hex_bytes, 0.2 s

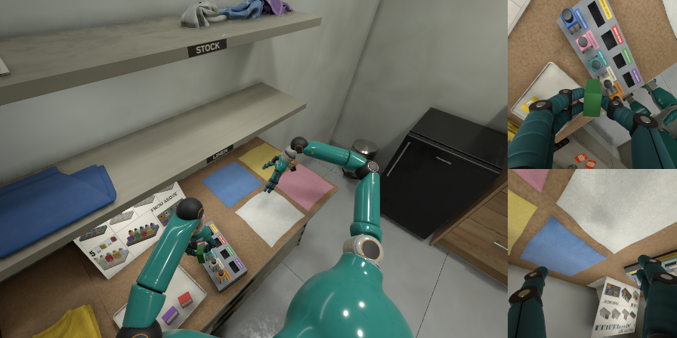R 97 790 748, -52 85 -4, 8 0 -100, 126, tips 0 -75 146, 12 74 147, -12 74 147. L -150 763 367, 1 100 0, 100 -1 5, 19, tips 0 18 146, 12 -18 147, -12 -18 147. Base. Camera 949, 3 70 71, 100 -5 0

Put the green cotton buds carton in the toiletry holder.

80080080080080080000080080080080080080080080080088B8D18028097FE65DF67800800800800800800800800800800800800
